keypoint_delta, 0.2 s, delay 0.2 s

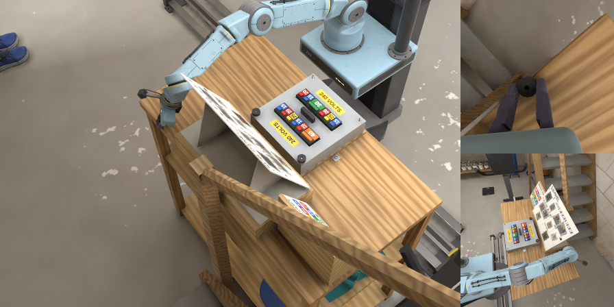R -338 1596 1172, -46 89 -5, -11 0 99, 27. Base. Camera 1613, -5 84 54, 100 6 0

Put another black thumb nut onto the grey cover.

R504490504497500526502500474 B500500500
